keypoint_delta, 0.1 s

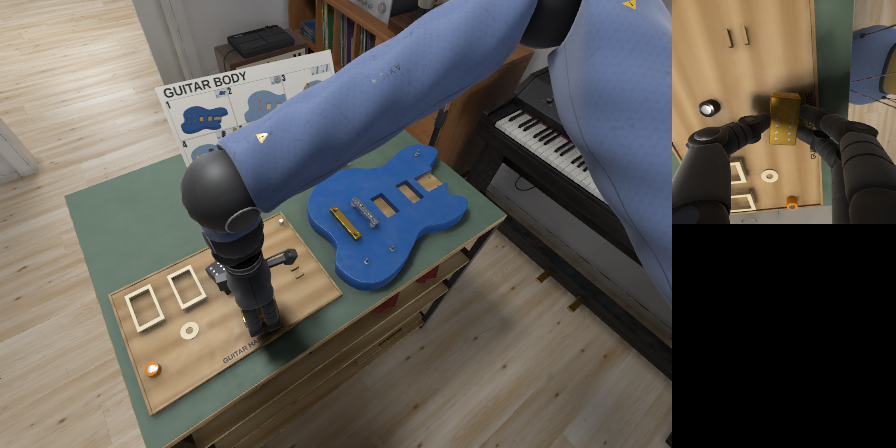R -117 646 267, 0 100 0, 39 0 -92, 33, tips 0 -28 176, 15 28 178, -15 27 178. Base. Camera 699, 4 81 59, 100 -5 0

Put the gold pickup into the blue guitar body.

R513480512506500486492500512t500514496i500489497m500488497 B500500500
